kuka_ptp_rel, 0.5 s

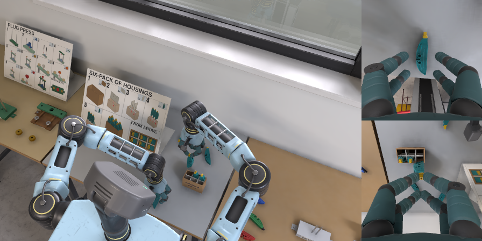R joints 103 22 -96 81 -78 91 155, 515 -72 198, -1 -1 -100, 12 99 -1, 3, tips 18 -10 130, 19 9 131, -19 4 131, -19 -7 131. L joints 96 21 -112 112 -92 70 -1, 364 25 43, 0 0 -100, -3 -100 0, 43, tips 19 30 131, 19 -30 131, -19 -29 131, -19 29 131. Torso joints 712. Base. Camera -229 -246 1290, 61 18 -77, 31 -95 2

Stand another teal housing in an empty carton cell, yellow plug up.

R: PTP_REL {A1 -2.04, A2 0.60, A3 -1.24, A4 1.57, A5 -1.61, A6 -2.46, A7 0.71}
R: GRIP(0.0)
L: PTP_REL {A1 -2.64, A2 -0.52, A3 -1.92, A4 -1.53, A5 -3.02, A6 -2.57, A7 0.06}
L: GRIP(30.4)
L: SET_thumb({thumb_x 0.0, thumb_y -7.6, thumb_z 0.0})
L: SET_index({index_x 0.0, index_y 7.8, index_z 0.1})
L: SET_middle({middle_x 0.0, middle_y 7.1, middle_z 0.0})
L: SET_ring({ring_x 0.0, ring_y -6.6, ring_z 0.0})
